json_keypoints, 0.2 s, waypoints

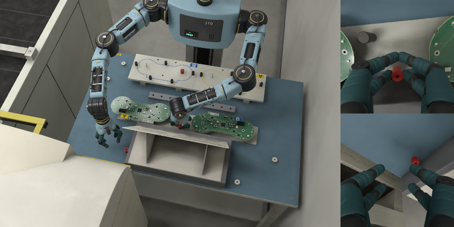R 647 -301 106, 21 15 -96, -65 76 -2, 38, tips 19 -27 131, 19 27 131, -19 27 131, -19 -27 131. L 452 -18 40, -20 2 -98, 9 100 0, 0, tips 18 8 127, 19 -3 126, -19 -14 130, -19 15 130. Base. Camera 1249 160 1526, -48 -14 -86, -23 97 -3
{"right": {"points": [621.9, -319.9, 221.6, 666.4, -323.4, 106.4, 628.4, -279.4, 105.1], "thumb": [18.8, -27.2, 131.2], "index": [18.6, 27.1, 131.1], "middle": [-18.6, 26.9, 130.9], "ring": [-18.6, -27.2, 131.4]}, "left": {"points": [476.0, -20.2, 157.2, 452.5, -8.3, 39.6, 450.7, -28.2, 39.7], "thumb": [18.2, 7.8, 127.2], "index": [18.6, -3.4, 126.1], "middle": [-18.6, -14.5, 130.2], "ring": [-18.6, 15.4, 130.2]}, "base": [0.0, 0.0, 0.000]}

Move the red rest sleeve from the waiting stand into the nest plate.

{"right": {"points": [615.6, -304.2, 223.0, 651.2, -302.5, 104.8, 599.5, -274.9, 104.1], "thumb": [18.8, -27.4, 131.2], "index": [18.6, 27.7, 131.4], "middle": [-18.6, 26.9, 131.0], "ring": [-18.6, -27.9, 131.5]}, "left": {"points": [476.4, -19.8, 194.4, 452.7, -4.2, 77.0, 450.1, -31.0, 77.0], "thumb": [18.2, 14.8, 130.2], "index": [18.6, -13.4, 129.1], "middle": [-18.6, -11.5, 129.2], "ring": [-18.6, 13.4, 129.2]}, "base": [0.2, -0.2, 0.000]}
